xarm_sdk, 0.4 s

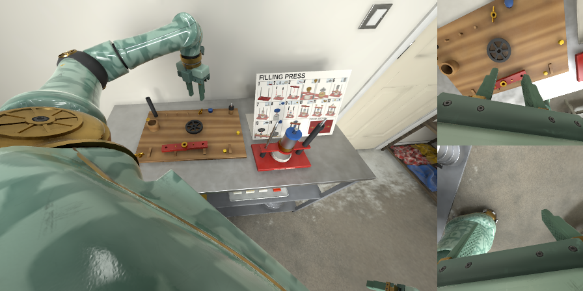R 351 -449 753, 0 0 -100, 0 -100 0, 110. L 448 443 1026, 0 0 -100, 15 -99 0, 44. Base. Head 40 55. Camera 112 46 1390, 44 37 -82, 64 -77 0
right.set_servo_cartesian([351.2, -448.7, 753.2, -179.9, 0.2, 0.0])
right.set_gripper_position(850)
left.set_servo_cartesian([447.6, 442.8, 1026.1, 179.8, 0.0, 8.9])
left.set_gripper_position(340)
base.move(0.0, 0.0, 0.0)
head.move(39.8, 54.7)

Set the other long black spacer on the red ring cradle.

right.set_servo_cartesian([351.3, -449.0, 753.0, -179.9, 0.3, 0.0])
left.set_servo_cartesian([415.8, 540.1, 1010.4, 179.9, 0.0, 8.5])
base.move(0.1, -0.2, 0.0)
